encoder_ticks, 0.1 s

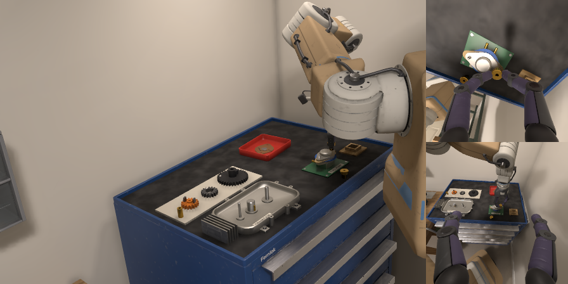R joints 157 9 -106 137 -34 -20 -90, 314 57 324, 57 65 -50, 75 -66 0, 126, tips 0 -74 146, 0 74 147. L joints 109 9 -130 62 -65 33 -50, 502 228 66, 0 0 -100, 97 -22 0, 15, tips 0 16 146, 0 -15 146. Torso joints 588. Base. Camera -777 462 634, 92 6 -39, 3 -99 -10
3829,2155,845,3606,1657,1816,1027,126,0,-74,146,0,74,147,3286,2156,573,2748,1305,2422,1479,15,0,16,146,0,-15,146,588,0,0,2048

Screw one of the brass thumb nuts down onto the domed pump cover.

3827,2153,844,3608,1657,1812,1027,126,0,-74,146,0,74,147,3284,2154,571,2743,1305,2425,1134,0,0,3,141,0,2,139,589,0,0,2048
